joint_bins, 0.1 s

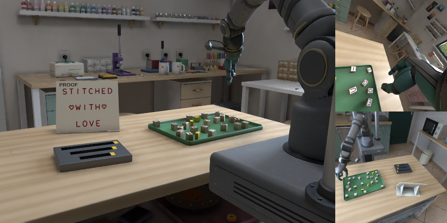R joints 13 39 -14 76 -16 34 41, 587 -258 155, 0 0 -100, 63 -78 0, 16, tips 13 19 104, 13 60 105, 6 37 63. Torso joints 537. Base. Camera -261 568 307, 81 -54 -22, -55 -83 1

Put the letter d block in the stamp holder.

128 129 128 128 128 127 129 51 128 128 128 128 128 128 128 128 128 126 128 128 128
